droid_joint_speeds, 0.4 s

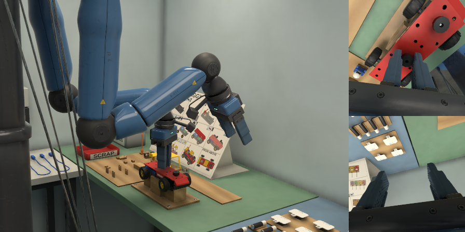R joints 11 -11 134 2 -93 -3, 439 -281 259, 50 -7 -87, 14 99 0, 68. L joints -34 2 96 0 -98 153, 387 6 101, 0 0 -100, -87 -49 0, 21. Torso joints 796. Base. Camera -414 -1189 595, 56 80 -23, 82 -57 2

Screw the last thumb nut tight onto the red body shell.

[0.00, 0.00, -0.01, 0.00, 0.00, 0.00, 0.27, 0.00, 0.01, -0.04, 0.00, 0.03, 0.00, 1.00, 0.000, 0.000, 0.000, 0.000]
